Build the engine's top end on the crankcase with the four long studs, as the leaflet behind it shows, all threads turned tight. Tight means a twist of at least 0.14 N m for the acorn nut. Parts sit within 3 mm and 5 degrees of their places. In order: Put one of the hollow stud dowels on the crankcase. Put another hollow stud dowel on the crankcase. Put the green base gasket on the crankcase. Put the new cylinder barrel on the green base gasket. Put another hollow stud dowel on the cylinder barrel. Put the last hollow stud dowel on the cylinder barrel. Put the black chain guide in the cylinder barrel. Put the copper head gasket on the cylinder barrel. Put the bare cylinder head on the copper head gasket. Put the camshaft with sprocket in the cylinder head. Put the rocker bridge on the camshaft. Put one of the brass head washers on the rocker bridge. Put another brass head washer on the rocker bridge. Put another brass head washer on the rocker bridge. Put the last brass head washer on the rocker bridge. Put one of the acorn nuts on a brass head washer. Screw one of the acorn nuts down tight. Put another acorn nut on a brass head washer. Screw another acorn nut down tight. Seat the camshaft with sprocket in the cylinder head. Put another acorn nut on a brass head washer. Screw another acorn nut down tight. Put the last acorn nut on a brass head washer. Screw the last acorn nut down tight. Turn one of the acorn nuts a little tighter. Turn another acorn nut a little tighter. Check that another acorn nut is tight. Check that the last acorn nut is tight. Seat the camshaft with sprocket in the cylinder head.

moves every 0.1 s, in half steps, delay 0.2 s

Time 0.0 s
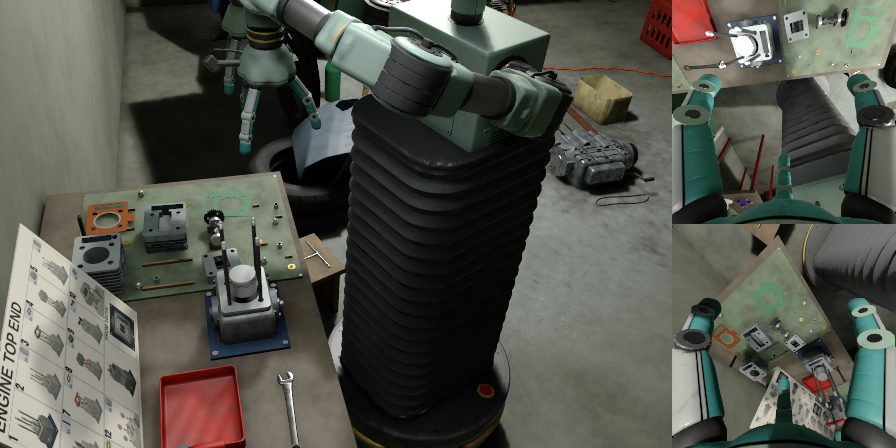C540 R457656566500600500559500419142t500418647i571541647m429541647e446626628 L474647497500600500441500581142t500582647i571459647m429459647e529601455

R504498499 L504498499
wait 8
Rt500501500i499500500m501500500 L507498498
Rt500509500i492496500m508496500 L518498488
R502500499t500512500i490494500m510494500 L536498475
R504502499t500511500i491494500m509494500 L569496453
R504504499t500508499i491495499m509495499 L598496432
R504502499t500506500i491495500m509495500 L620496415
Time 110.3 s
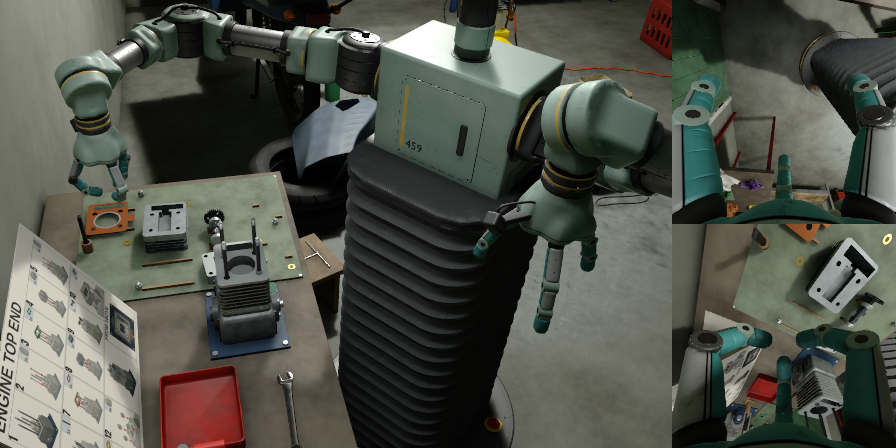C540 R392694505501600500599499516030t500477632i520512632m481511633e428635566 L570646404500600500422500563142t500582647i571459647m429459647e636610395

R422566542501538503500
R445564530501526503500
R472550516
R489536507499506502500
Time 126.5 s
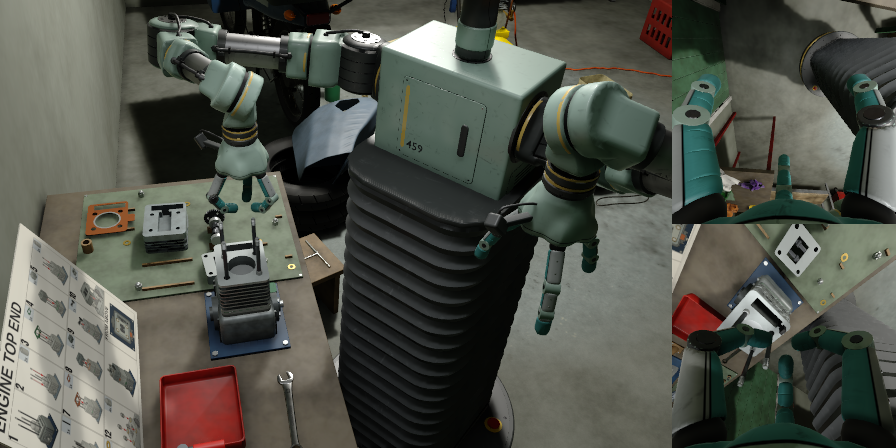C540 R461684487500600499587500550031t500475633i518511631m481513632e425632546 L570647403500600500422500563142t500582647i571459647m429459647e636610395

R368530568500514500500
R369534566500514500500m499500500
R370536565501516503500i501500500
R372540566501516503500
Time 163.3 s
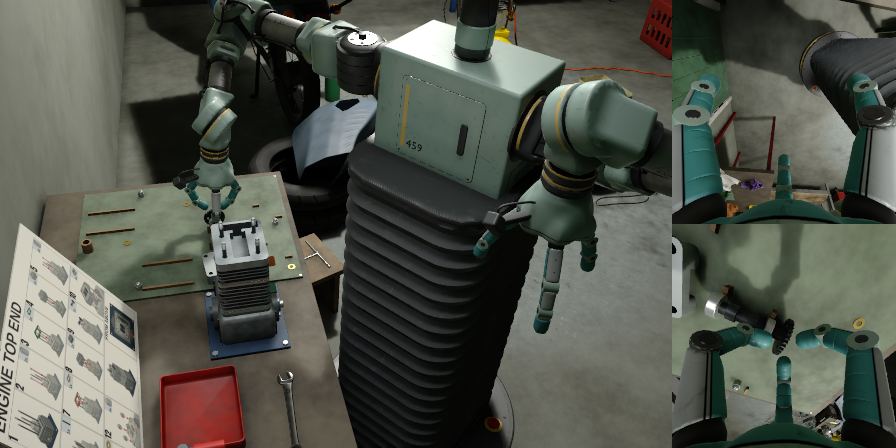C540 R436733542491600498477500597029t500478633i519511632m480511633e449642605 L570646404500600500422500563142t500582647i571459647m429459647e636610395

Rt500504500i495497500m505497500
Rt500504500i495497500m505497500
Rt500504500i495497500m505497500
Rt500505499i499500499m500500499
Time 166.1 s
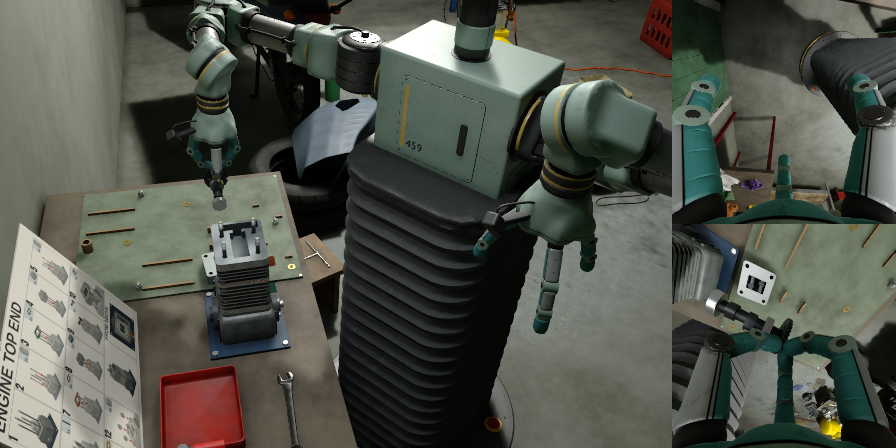C540 R444689521494600500477499597002t500489633i505505631m494505631e439637592 L570646404500600500422500563142t500582647i571459647m429459647e636610395

R540424403500500496500
R541432396500500496500
R543450393
R544472391500500496500
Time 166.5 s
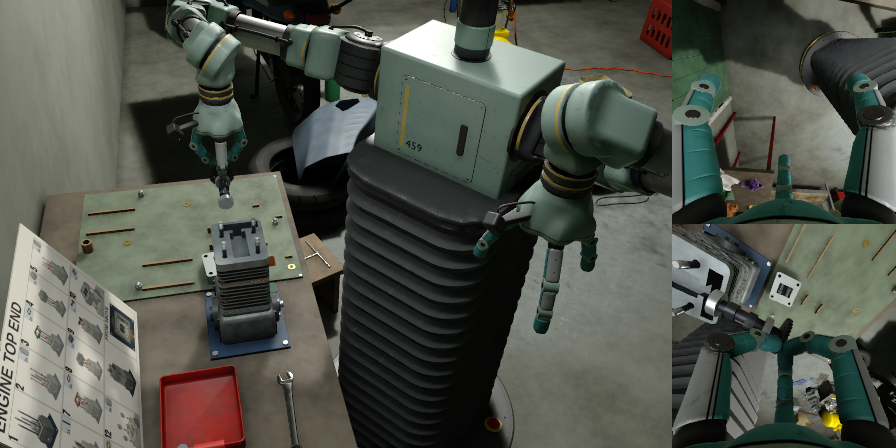C540 R450675503497600501477498597002t500489633i505505631m494505631e429629571 L570646404500600500422500563142t500582647i571459647m429459647e636610395

R538504406
R526534434
R514548464
R507542488
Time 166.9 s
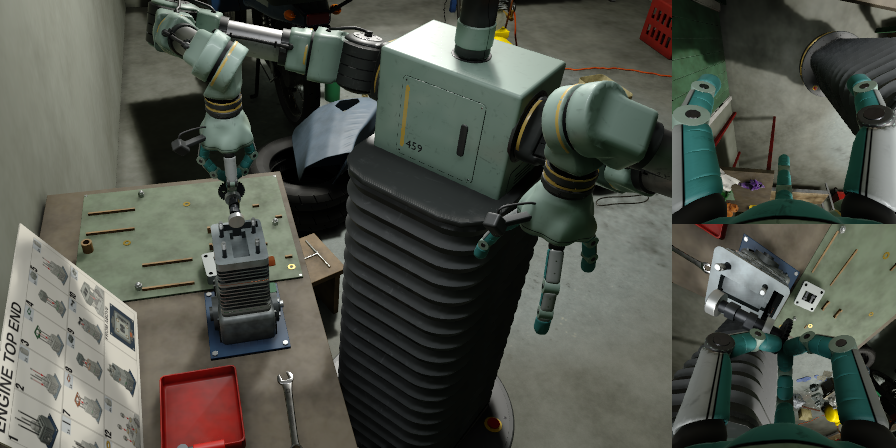C540 R457672484499600502477498597002t500489633i505505631m494505631e426623547 L570647404500600500422500563142t500582647i571459647m429459647e636610395

R503526499
R501512503
R501504503
hold
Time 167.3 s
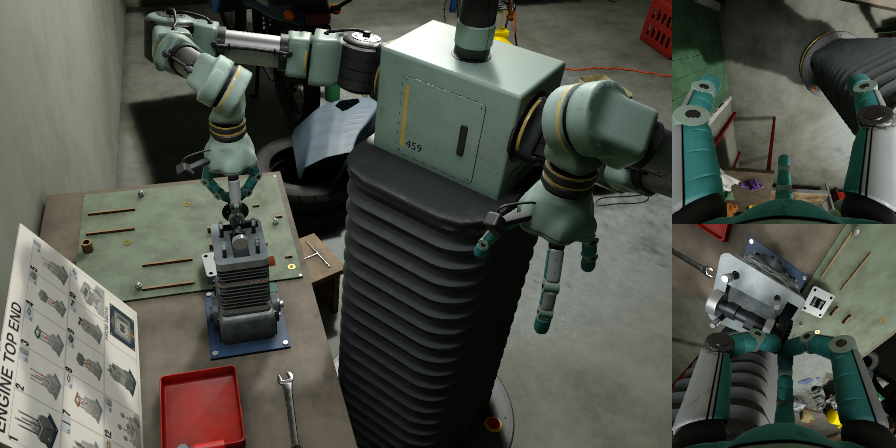C540 R459680481499600502477498597002t500489633i505505631m494505631e425628541 L570646404500600500422500563142t500582647i571459647m429459647e636610396

hold
hold
hold
hold
hold
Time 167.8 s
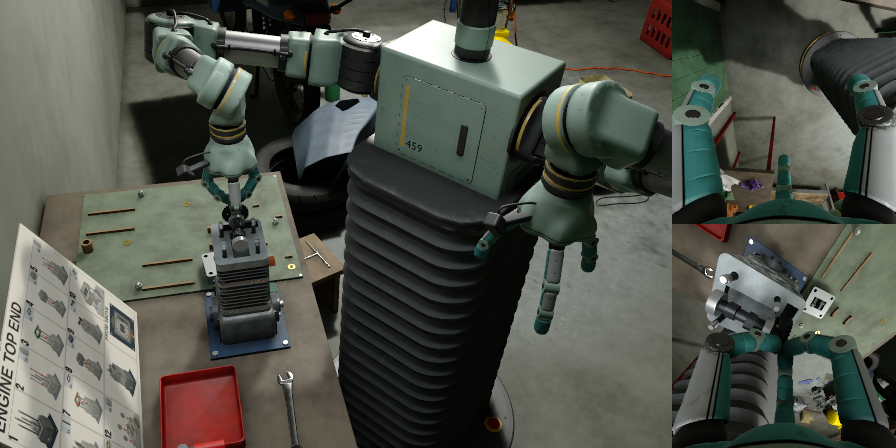C540 R459680481499600502477498597002t500489633i505505631m494505631e425628541 L570647404500600500422500563142t500582647i571459647m429459647e636610395

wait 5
R502496504
hold
hold
hold
hold
R499500502
R499504502
R498508503498498499500
R500508504
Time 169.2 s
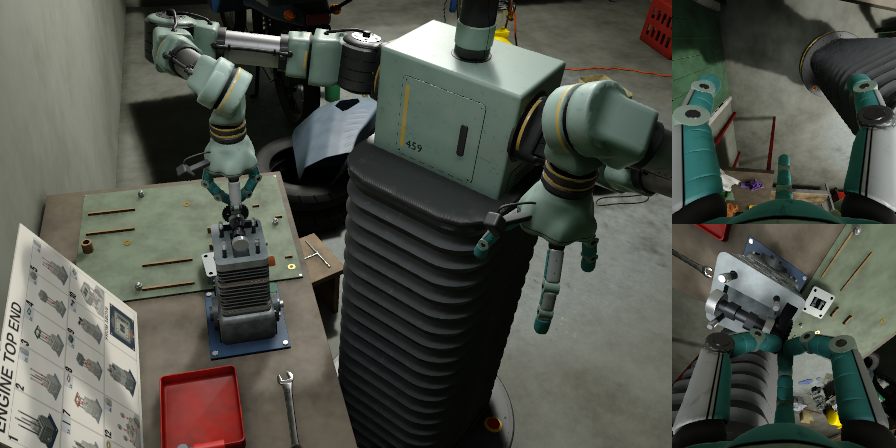C540 R458681481499600502477498597002t500489633i505505631m494505631e425628542 L570647404500600500422500563142t500582647i571459647m429459647e636610395

R501508503
R502508501
R503508499
R502506497
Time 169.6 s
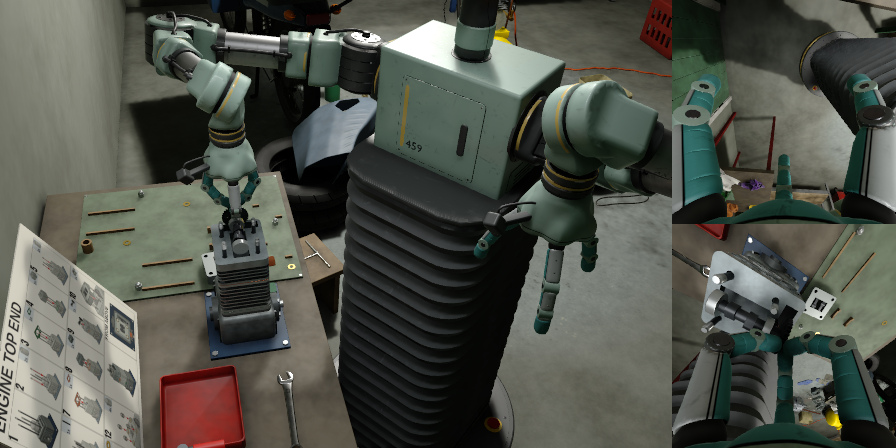C540 R458683481500600501476499597002t500489633i505505631m494505631e425630542 L570647404500600500422500563142t500582647i571459647m429459647e636610395

R502506497497500501500
R502506501496500500500
R502508504494500499500
R500508504492500498500
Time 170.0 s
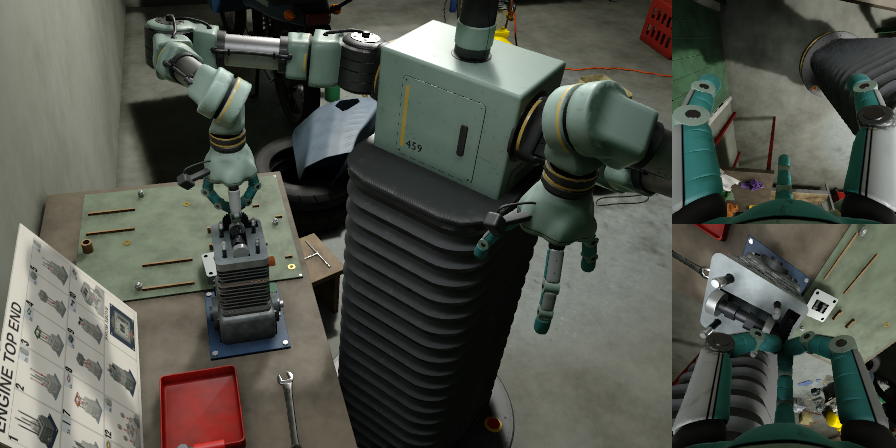C540 R458685481500600501476499597002t500489633i505505631m494505631e425631542 L570647404500600500422500563142t500582647i571459647m429459647e636610395

R500510504
R500510504494500499500
R502508504
R501506503
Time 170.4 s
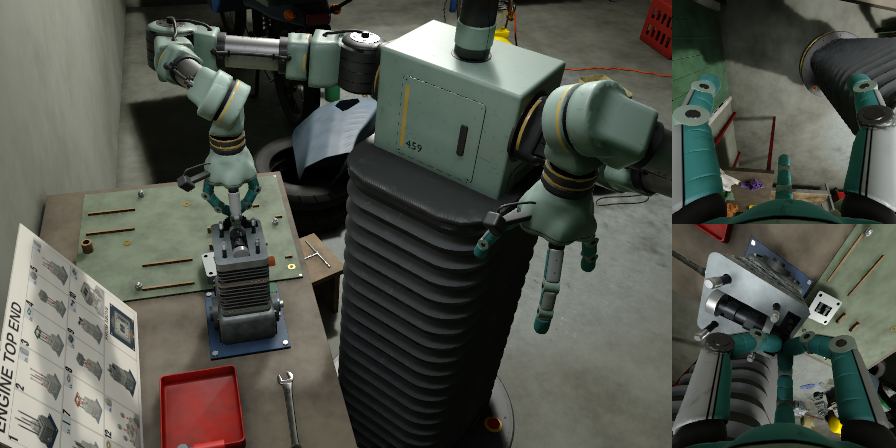C540 R458687481501600497476503597002t500489633i505505631m494505631e425633544 L570646404500600500422500563142t500582647i571459647m429459647e636610395

hold
R502500501
hold
hold
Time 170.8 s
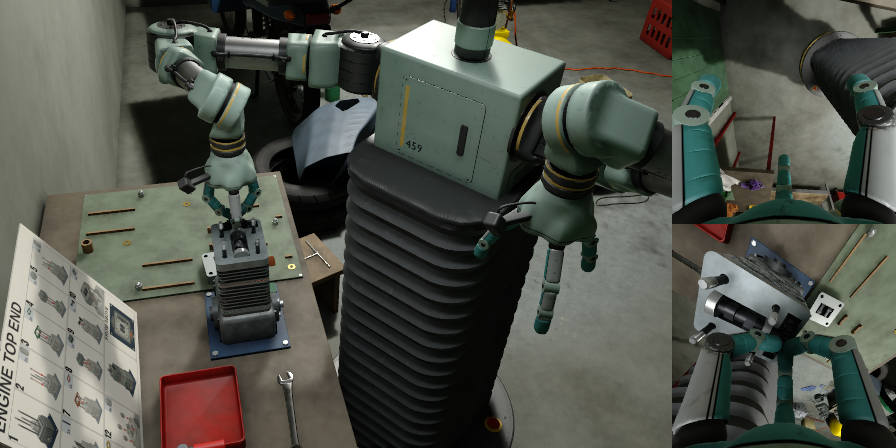C540 R458689481501600496476504597002t500489633i505505631m494505631e425634545 L570647404500600500422500563142t500582647i571459647m429459647e636610395

hold
Rt500512491i487491488m514491488
R501498503t500500501i499500500m501500500
R501496503t500498500i501501500m499501500
R501494503502500501500t500497500i502501500m498501500
R502482501t500496499i503502499m497502499
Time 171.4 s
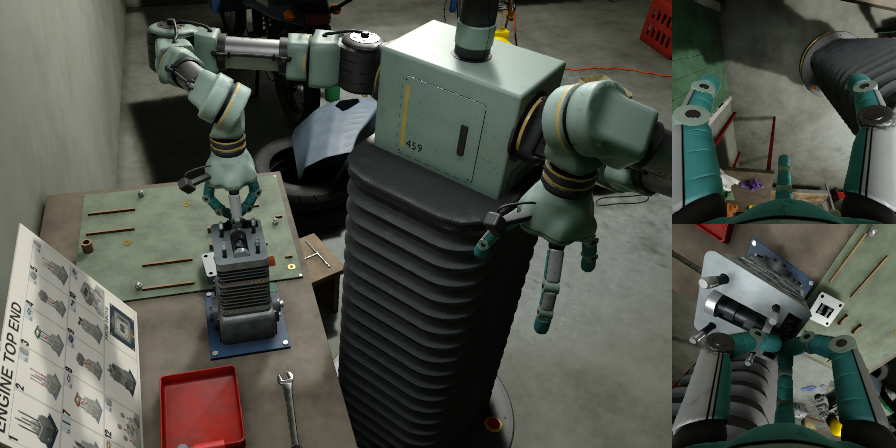C540 R458689481501600496476504597002t500488633i505505631m494505631e425635545 L570647404500600500422500563142t500582647i571459647m429459647e636610395

R502466504504500500500t500493499i508504500m493504500
R512442514504500500500t500485500i515508501m485508501
R526424530506500501500t500482503i521511506m479511506
R542416551503498502500t500482510i525513515m475513515
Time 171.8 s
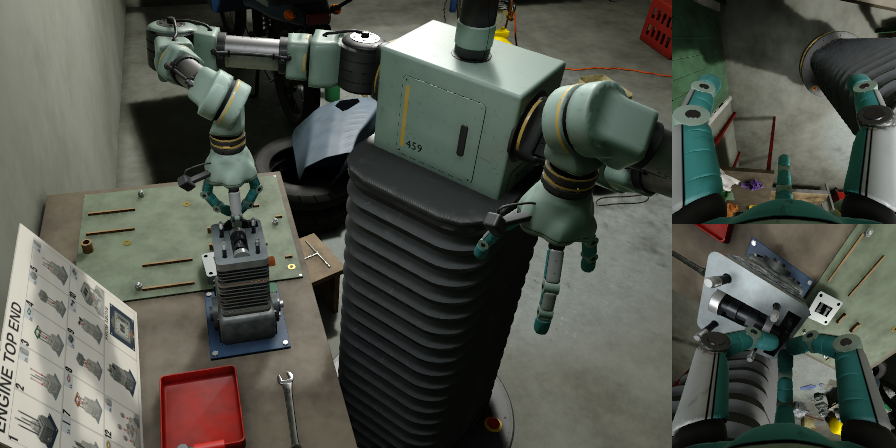C540 R458686481500600497476503597011t500483633i509507631m491507631e425633545 L570647404500600500422500563142t500582647i571459647m429459647e636610395

R549418566t500477512i526514514m475513513
R541424583500496500500t500478510i522511509m479511509
R523434591
R486472585501496498500
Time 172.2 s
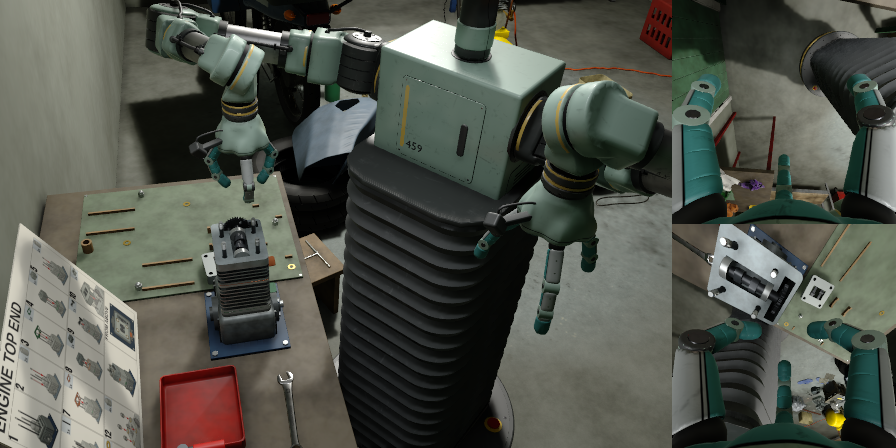C540 R464672489499600500475500597066t500460642i536521644m464521644e426625546 L570647404500600500422500563142t500582647i571459647m429459647e636610395

R452516572501496498500
R433560546503496499500t500498499i501501500
R432586524503496499500
R441600509502496501500
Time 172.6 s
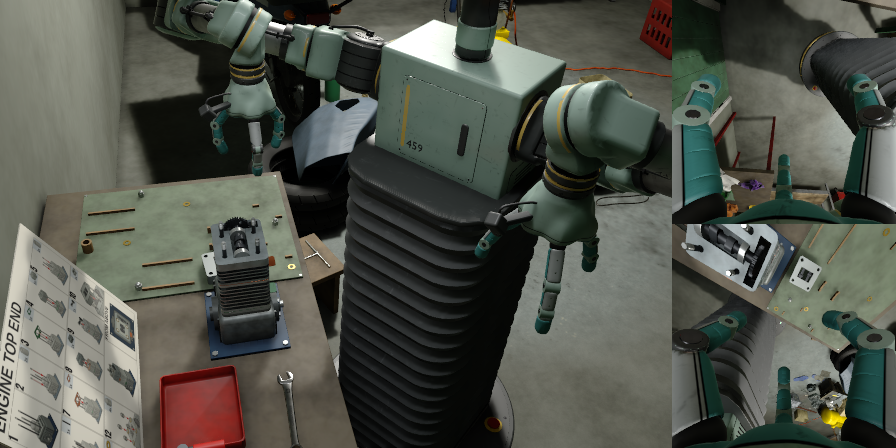C540 R464666504500600499473501596095t500445647i549528647m452528647e428624562 L570646404500600500422500563142t500582647i571459647m429459647e636610395

R451606504500496500500
R461610500499496502500
R468612499499496502500
R475614499499496502500
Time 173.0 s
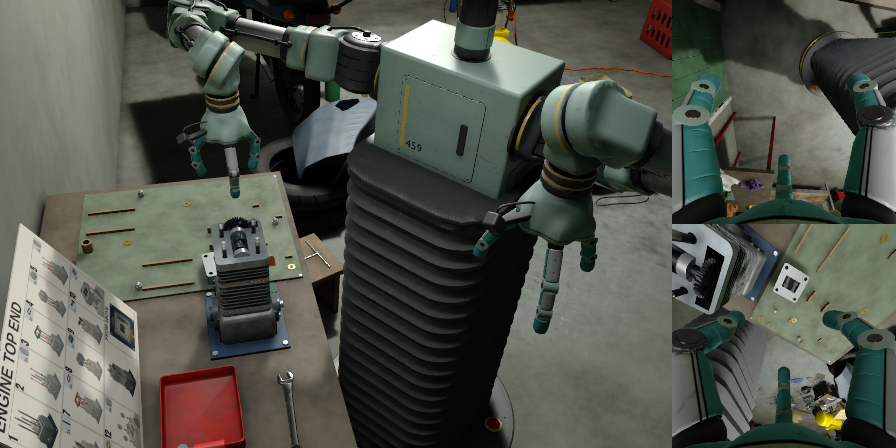C540 R452684507501600501471500596096t500444646i549528647m452528647e430633572 L570647404500600500422500563142t500582647i571459647m429459647e636610395

R479616499499496502500
R484616500499496502500e498534492
R488614500499496502500
R493600500
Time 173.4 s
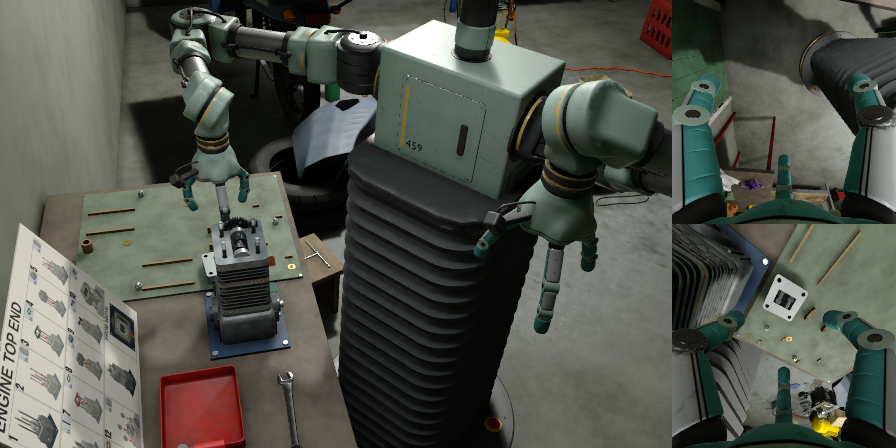C540 R447705506500600501468500595097t500443646i549528647m452528647e430641574 L570646404500600500422500563142t500582647i571459647m429459647e636610395

R497586501
R500560500
R502538501
R502518501
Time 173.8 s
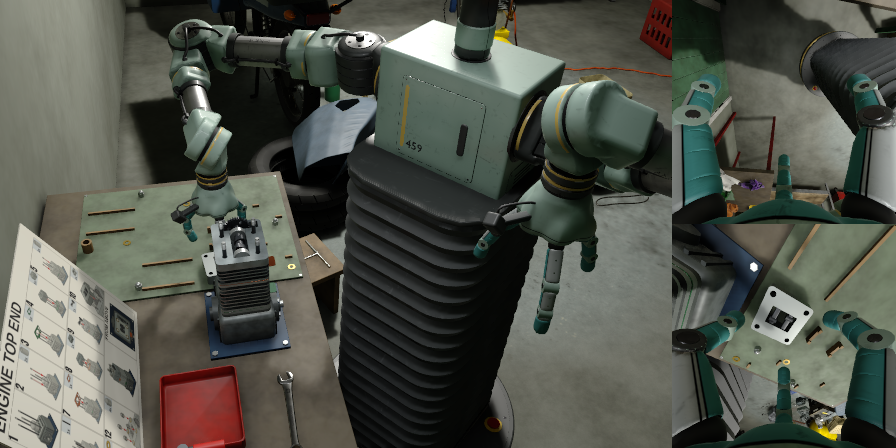C540 R445724506500600501467499594097t500443646i549528647m452528647e430647572 L570647404500600500422500563142t500582647i571459647m429459647e636610395

R502508501
hold
hold
hold
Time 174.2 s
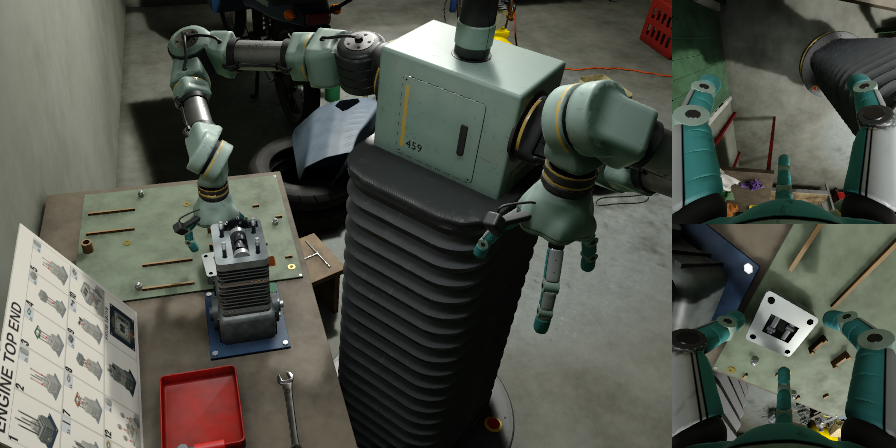C540 R445730506500600500467500594097t500443646i549528647m452528647e430649571 L570646404500600500422500563142t500582647i571459647m429459647e636610395

R502496501500512500500t500497500i503502500m497502500
R503494502500530500500
R504492500500562500500
R504492500500590500500
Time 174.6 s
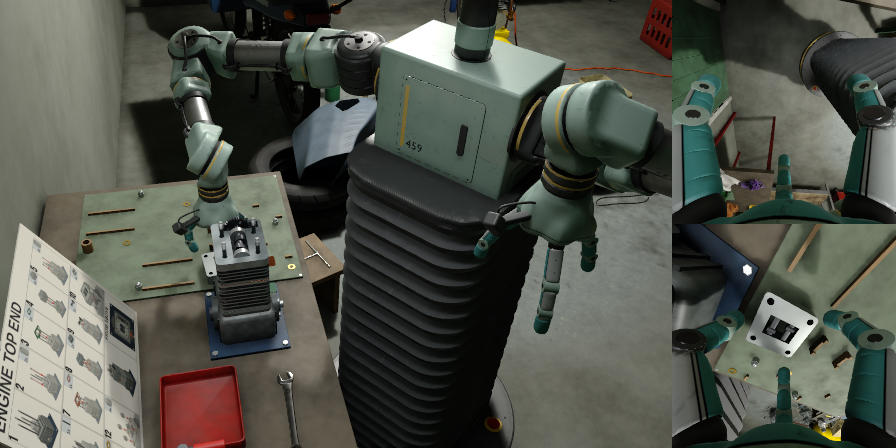C540 R445730506500600500471500596099t500442646i550529647m451528647e430649571 L570646404500600500422500563142t500582647i571459647m429459647e636610395

R503494499500612500500
R504494500500624500500
R503494499499628502500e501508498
R505494499499624502500
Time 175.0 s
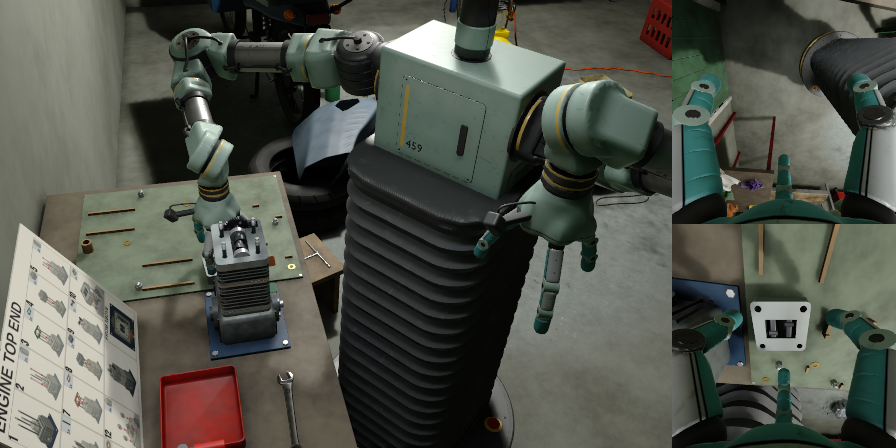C540 R445729506500600500527500596103t500441646i552530647m449529647e430651571 L570646404500600500422500563142t500582647i571459647m429459647e636610395

R505496499500608500500
R505498499500588500500
R503502499500558500500
R503504499500534500500
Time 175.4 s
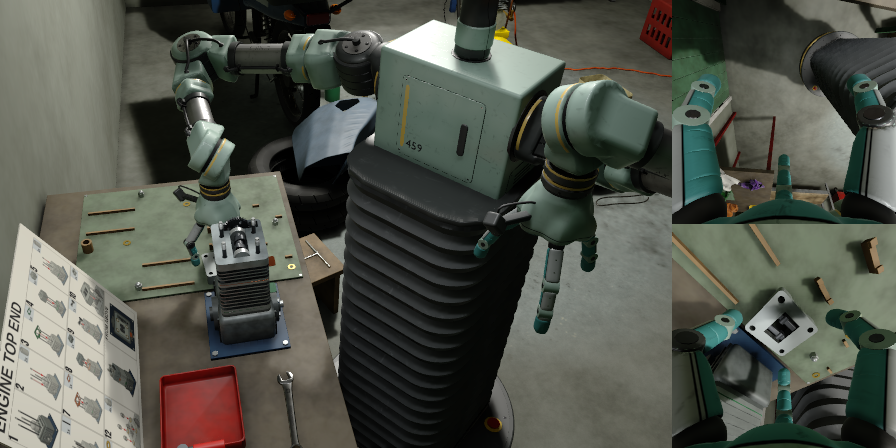C540 R446729505500600500585500553103t500441646i552530647m449529647e430652572 L570646404500600500422500563142t500582647i571459647m429459647e636610395

R503504499
R503502499
R502500501
hold
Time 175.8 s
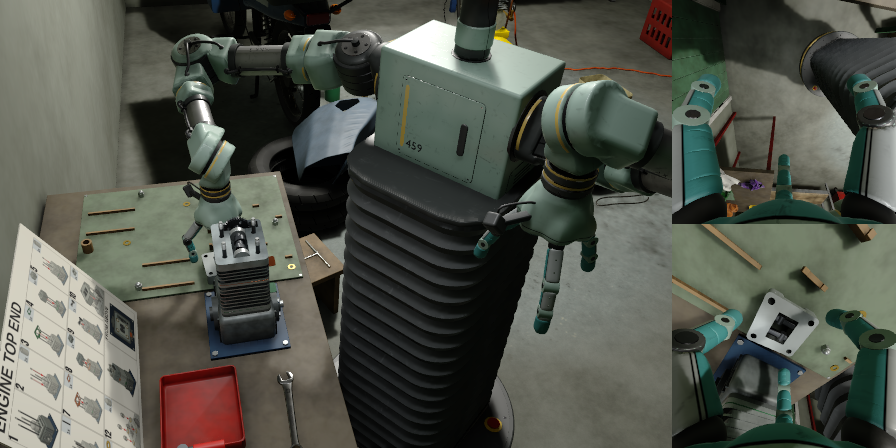C540 R446730505500600500594500534103t500441646i552530647m449529647e430654572 L570646404500600500422500563142t500582647i571459647m429459647e636610395

hold
R502510504
R502520504
R503532502
R502534501
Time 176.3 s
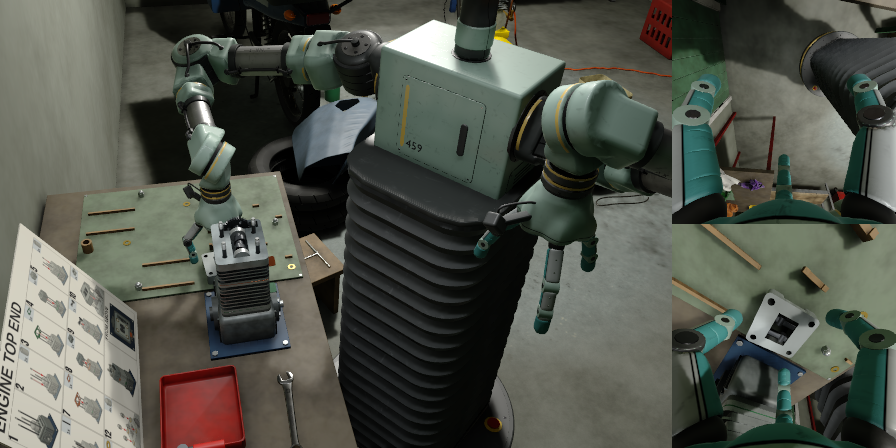C540 R446731505500600500594500534103t500441646i552530647m449529647e430654572 L570646404500600500422500563142t500582647i571459647m429459647e636610395

R502532501
R502524501499502502500
R502512501
hold
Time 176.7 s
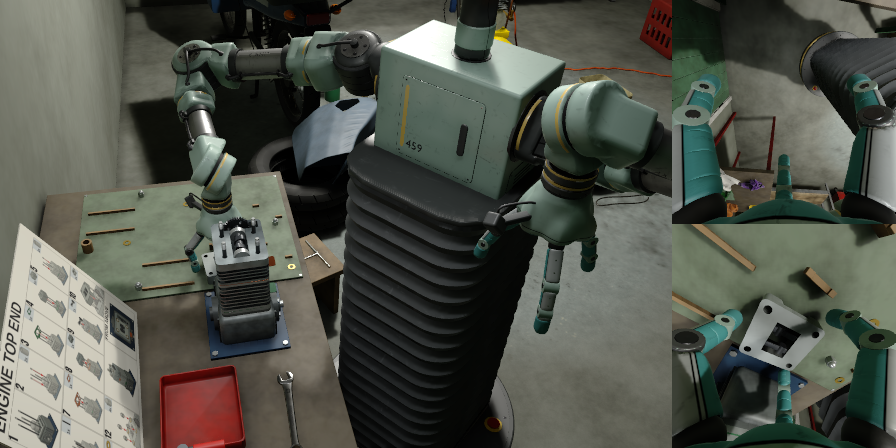C540 R446737505500600500594500534103t500441646i552530647m449529647e431657571 L570647404500600500422500563142t500582647i571459647m429459647e636610395

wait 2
Rt500507500i496498500m503498500
hold
Ri496497500m503498500
Ri496497500m504498500
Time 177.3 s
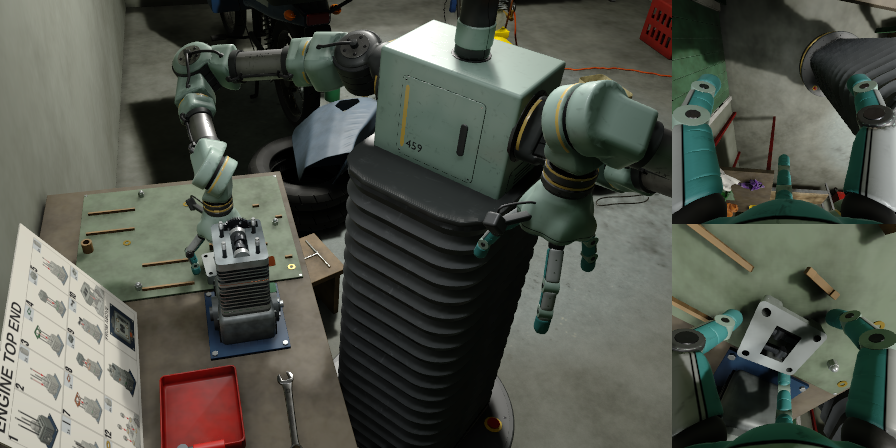C540 R446739505500600500594500533101t500442646i551530647m449529647e431658570 L570646404500600500422500563142t500582647i571459647m429459647e636610395

Ri496497500
Ri496498500m504498500
Rt500502500i496498500m504498500
Rt500505500i496498500m504498500
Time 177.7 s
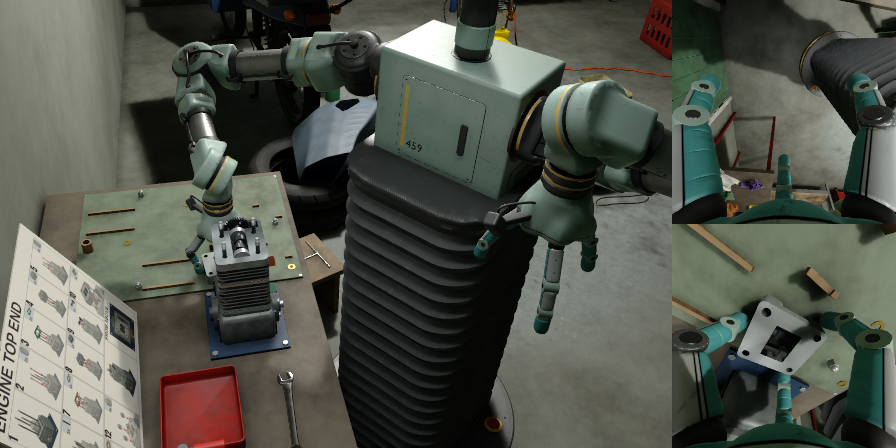C540 R446739505500600500594500533090t500447646i545526647m454527647e431658570 L570646404500600500422500563142t500582647i571459647m429459647e636610395

Ri496498500m500500499
Rt500505500i500501500
Rt500503500i496498500m504497500
Rt500508499i489494498m512493499
Rt500512498i482489496m519489497
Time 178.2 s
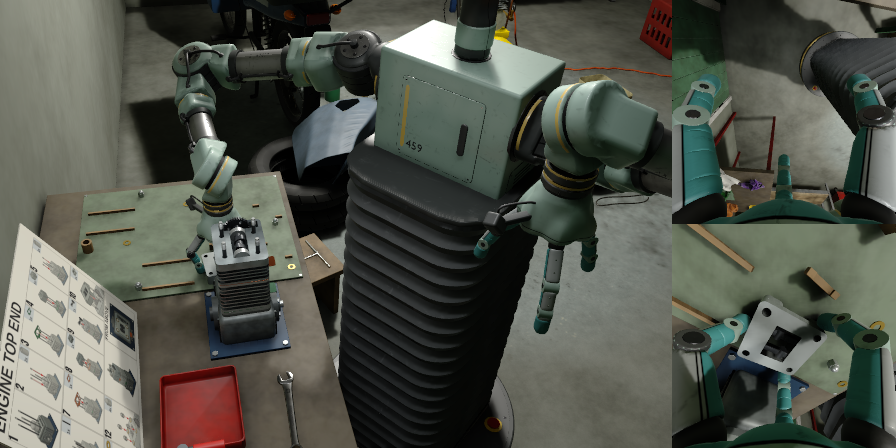C540 R446739505500600500594500533085t500451646i543525647m455526646e431658570 L570646404500600500422500563142t500582647i571459647m429459647e636610395

Rt500513498i481490496m519490497
Ri482491497m519491497
Ri482492497m519492497
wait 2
R502482501
R502460501
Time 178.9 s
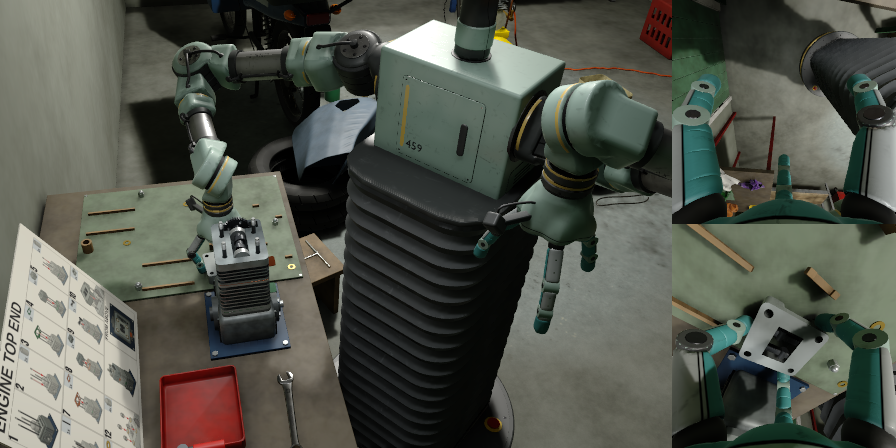C540 R446739505500600500594500533079t500454646i542523646m457524646e431658570 L570646404500600500422500563142t500582647i571459647m429459647e636610395

R503422499i481493497m519492497
R506390501500502500500
R510366499e493444503
R515358498500504500500
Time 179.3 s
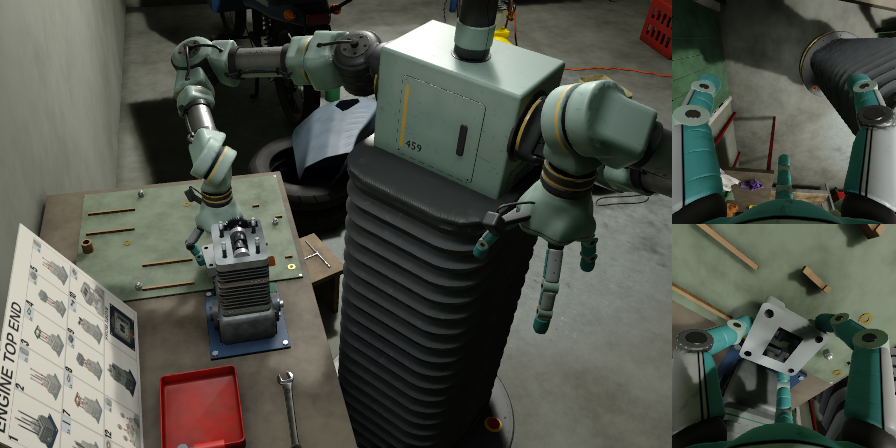C540 R446730505500600500594500533079t500454646i542523646m457524646e431655571 L570646404500600500422500563142t500582647i571459647m429459647e636610395

R520356493500504500500
R527356490501506498500i481493497m520493497
R533358485501506498500
R541360478500506500500
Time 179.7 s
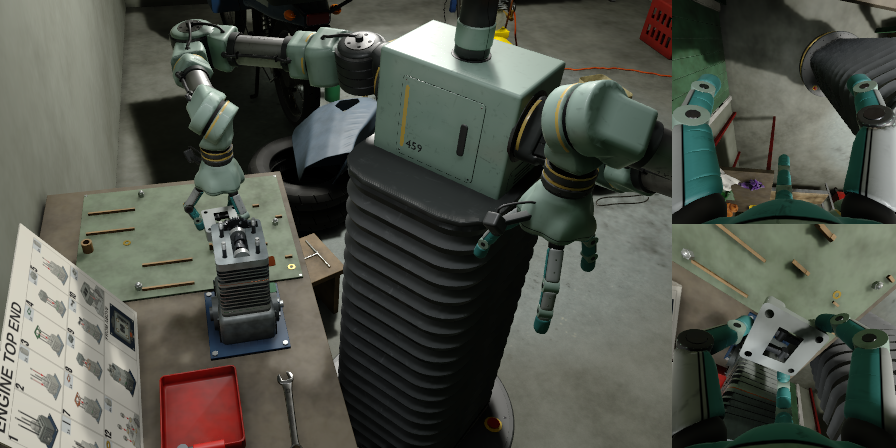C540 R449705504499600499595501531079t500454646i542523646m457524646e430645573 L570646404500600500422500563142t500582647i571459647m429459647e636610395

R549366469500506500500
R553374457500506500500i480493497m520493497
R555392435500506500500
R554414413500506500500
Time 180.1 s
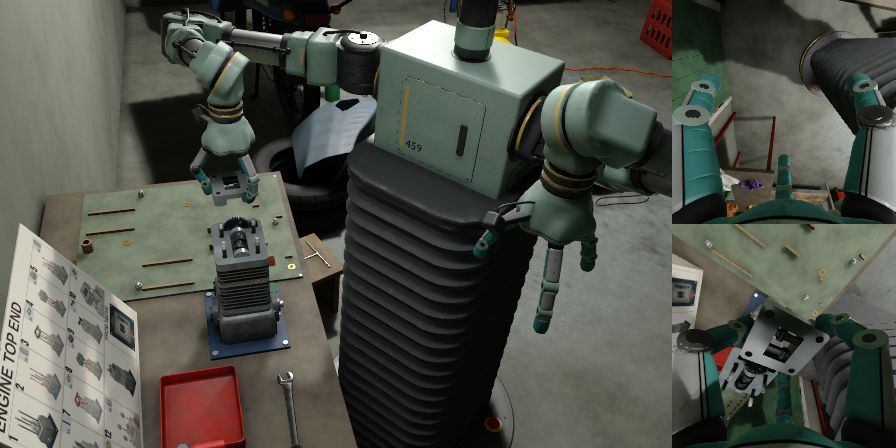C540 R456680500500600499596501527079t500455646i542524646m458525646e427637564 L570646404500600500422500563142t500582647i571459647m429459647e636610395

R538456390i479494497
R520494381501504498500
R498528394500504500500
R485542419500504500500
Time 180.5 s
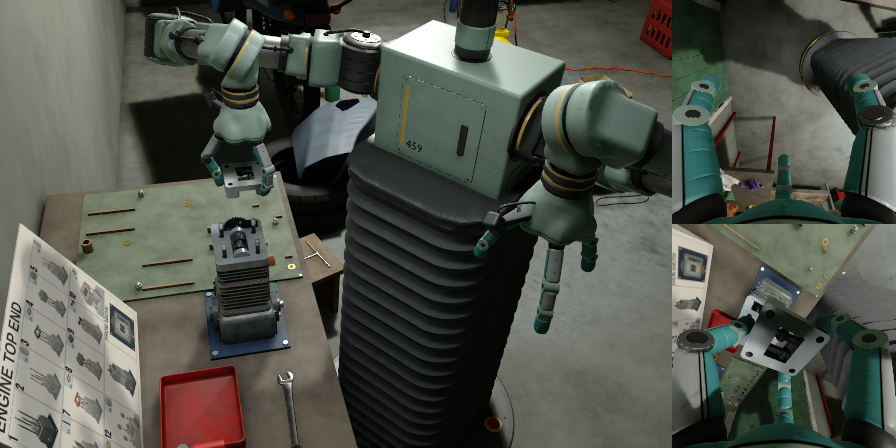C540 R464667483500600500597501524079t500456646i542524647m458525647e425628541 L570647404500600500422500563142t500582647i571459647m429459647e636610395

R484542453
R491532480
R498518496
R500508500
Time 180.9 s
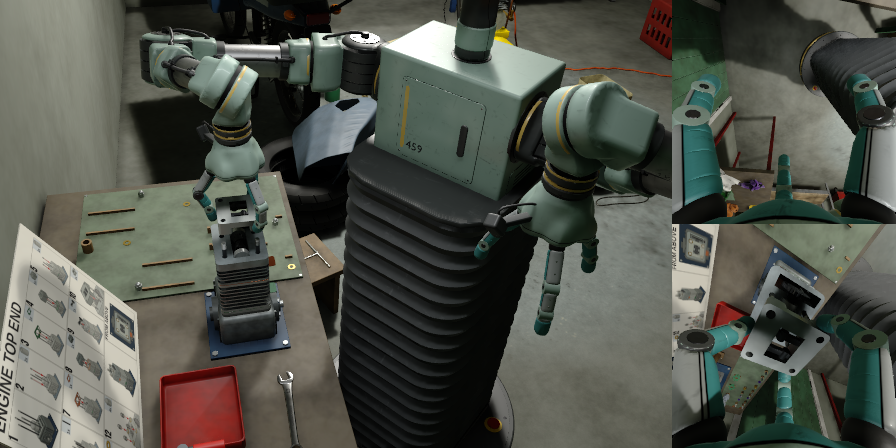C540 R462675469500600501598500522079t500456646i542525647m457525647e426631527 L570647403500600500422500563142t500582647i571459647m429459647e636610396

Rt500508499i479493496m521493497
hold
hold
hold
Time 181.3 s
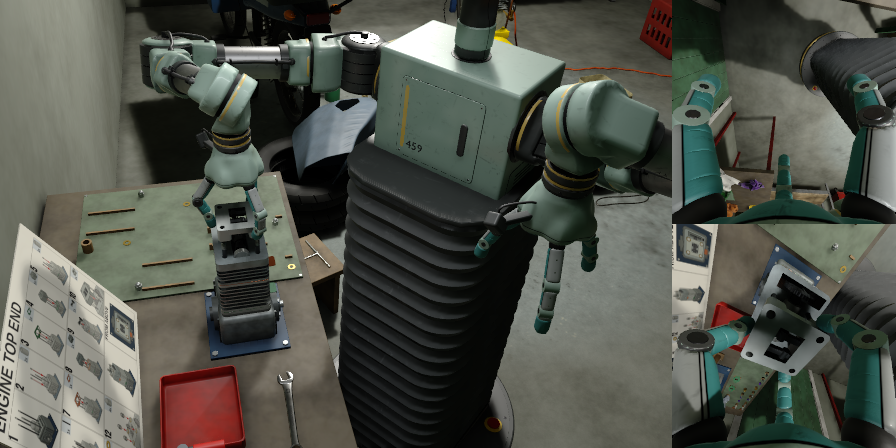C540 R462677468500600500598500522079t500456646i542525647m457525647e426633527 L570646404500600500422500563142t500582647i571459647m429459647e636610396

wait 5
R501498503
R501500503
R501504503
R501508503t500507499i478494496m522494496
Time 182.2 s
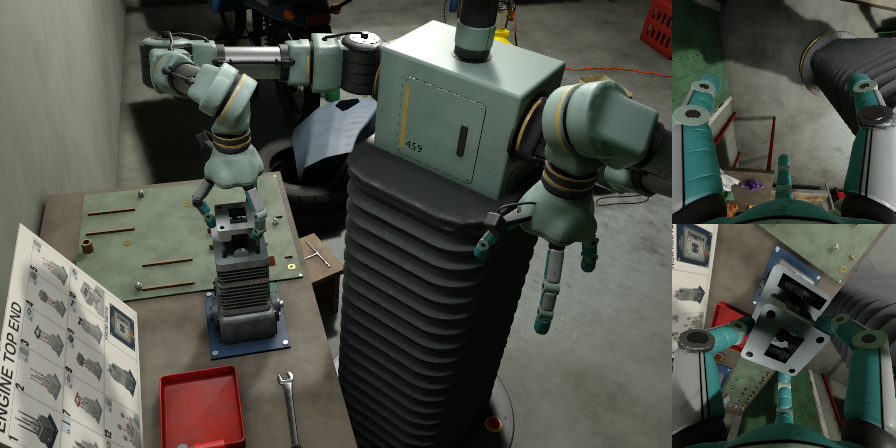C540 R462677468500600500598500522079t500456646i542525647m457526647e426633527 L570647404500600500422500563142t500582647i571459647m429459647e636610396

R501508503
R501510503498498499500
R501508503i479495497m520494497
R501510503
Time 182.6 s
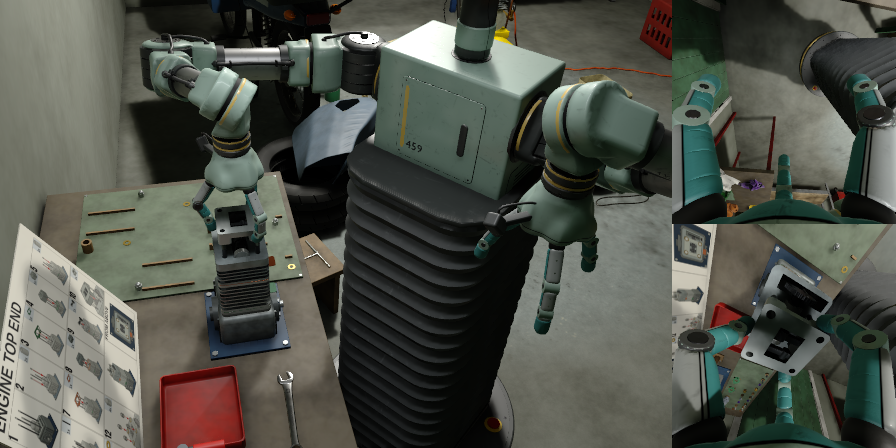C540 R462679468500600500598500522079t500456646i542525647m457526647e426634527 L570647404500600500422500563142t500582647i571459647m429459647e636610396

R501508503500500500500i479495496m521495497
R501508503t500506499i478494496
R501508503
R501510503i479494496
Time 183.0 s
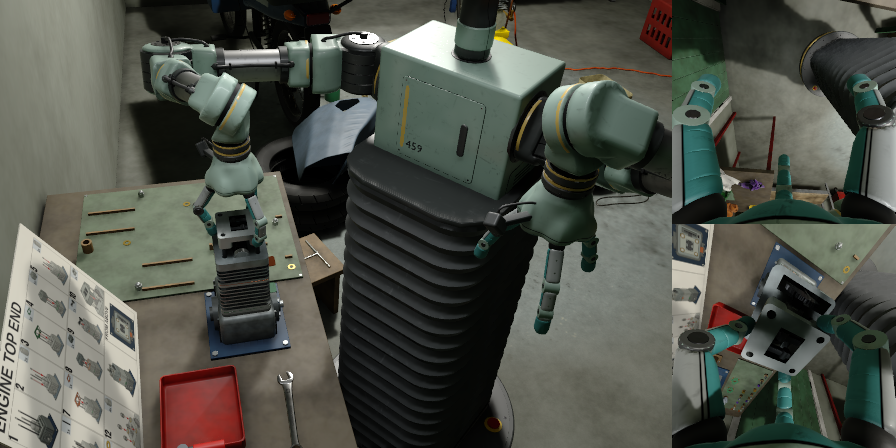C540 R462681468500600500597500523079t500456646i542525647m457526647e426636528 L570647404500600500422500563142t500582647i571459647m429459647e636610396

R501510503
R501508503
R501508503
R501508503
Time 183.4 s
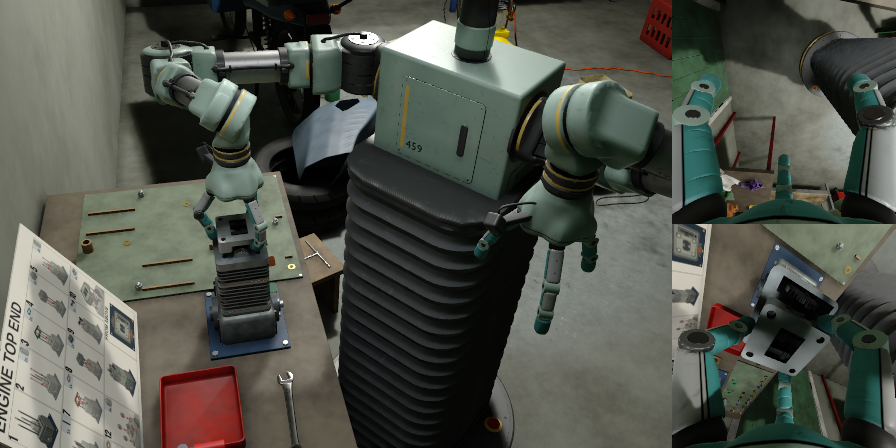C540 R462684468500600500597500523080t500456646i542525647m457526647e426638528 L570647404500600500422500563142t500582647i571459647m429459647e636610396

R501510503
R502510501i479495496
R502508501
R502506501
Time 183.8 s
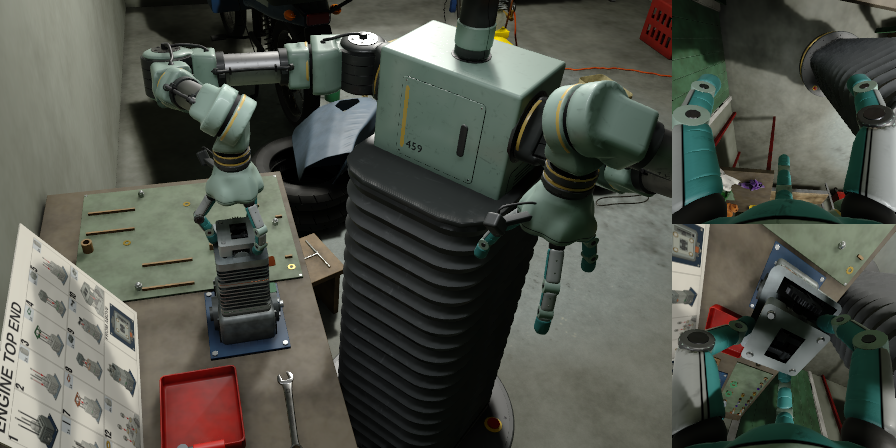C540 R462686468500600500597500523080t500456646i542525647m457526647e426639528 L570647404500600500422500563142t500582647i571459647m429459647e636610396

R501504503
hold
hold
hold
Rt500503500i489497499m511497499
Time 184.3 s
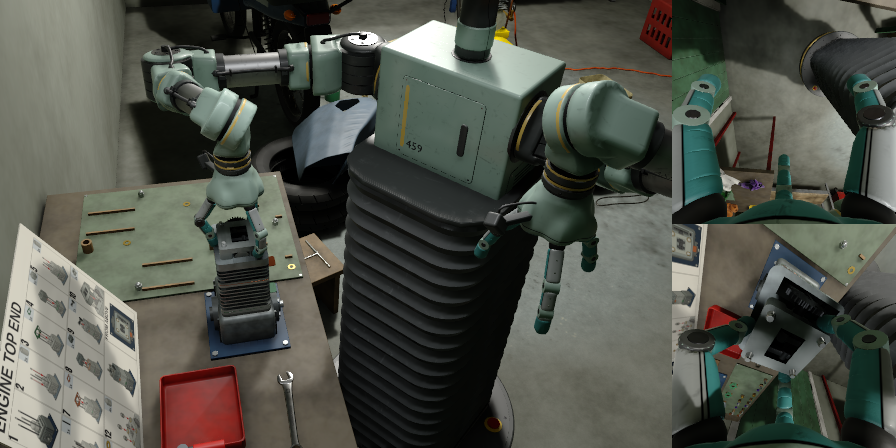C540 R462688468500600500597500523079t500456646i541525646m457526647e426640528 L570647404500600500422500563142t500582647i571459647m429459647e636610396

R501496503t500499500i499500500m500500501
R501480503t500498500i501501500m499501500
R502462501t500497500i502501500m498501500
R502450501t500496500i503502500m498502499
R503454502t500493500i504502500m496502500
R503470502i502501500m498501500
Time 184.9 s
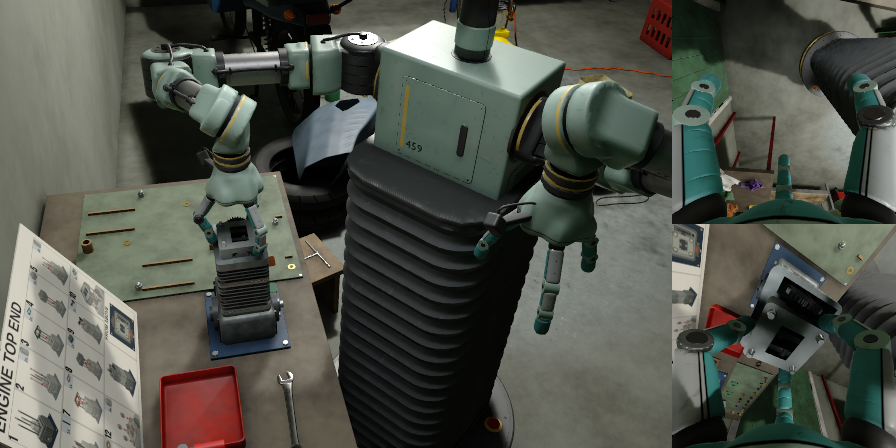C540 R462685468500600500597500523084t500454646i544526647m455527647e426638528 L570647404500600500422500563142t500582647i571459647m429459647e636610396

Ri501499500m501499500
Rm502498500
hold
hold
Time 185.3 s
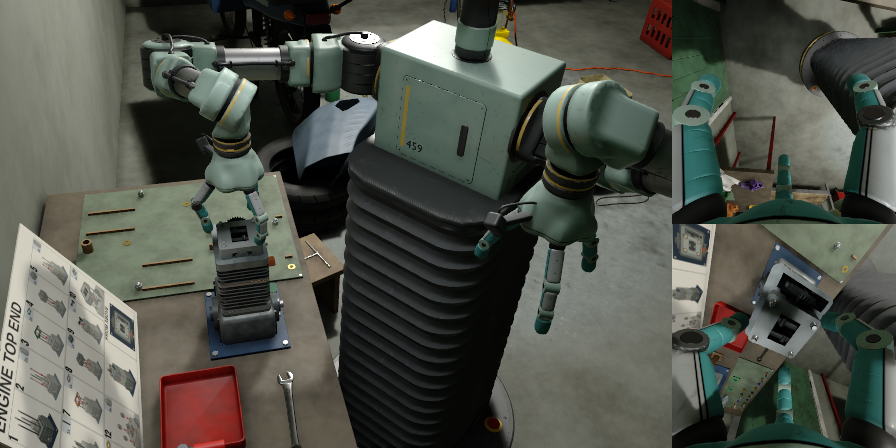C540 R462679468500600500597500523092t500448646i546528647m453528647e426635527 L570647404500600500422500563142t500582647i571459647m429459647e636610396

R491486504t500509500i493496500m506496500
R476478509500498500500t500512496i490494497m510494497
R442478519500492500500t500512495i490494496m510494496
R409492532500484500500t500510491i490494491m510494491
R383510544500476500500t500512489i488493488m511493488
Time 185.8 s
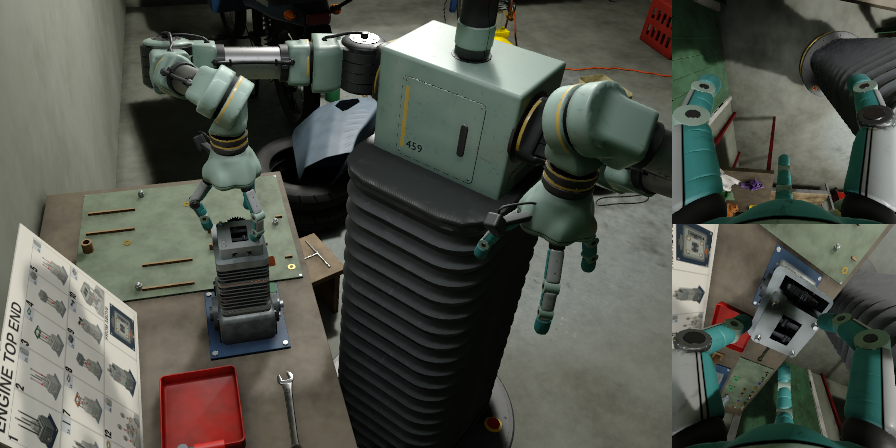C540 R460677468500600500597500523078t500454646i541524646m459524646e426633528 L570647404500600500422500563142t500582647i571459647m429459647e636610396

R371526556500470500500t500511491i490494490m510494490
R372540566499466502500t500508495i491495494m509495494
R378548572499464502500i491495498m509495498
R385556576499460502500i495498500m505497500
